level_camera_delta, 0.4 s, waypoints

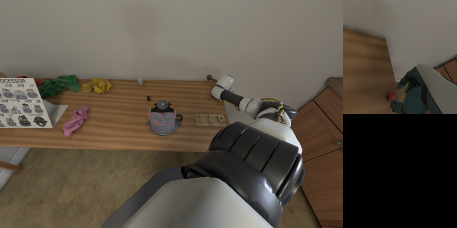R 340 645 638, 0 100 0, 66 1 75, 16, tips 15 25 125, 16 68 126, 6 44 74, -10 40 66, -21 39 59. Base. Head -43 53. Camera 691, 0 80 61, 100 0 0

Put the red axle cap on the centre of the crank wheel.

R500531500500500500501t500500500i500500500m500500499r500500500l500500500 B500500500 E501500
